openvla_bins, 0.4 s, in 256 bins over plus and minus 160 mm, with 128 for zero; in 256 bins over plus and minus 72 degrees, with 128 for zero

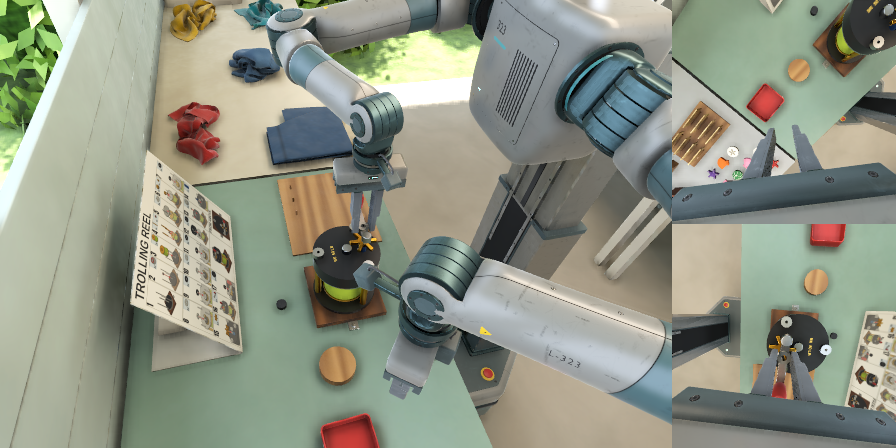R 57 1 861, -3 67 74, -98 11 -14, 23. L 101 230 618, -3 67 74, 44 -66 61, 31. Base. Camera 874, 3 -67 -74

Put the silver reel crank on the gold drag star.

128 130 130 128 127 127 2 128 128 128 128 128 128 61 128 128 128
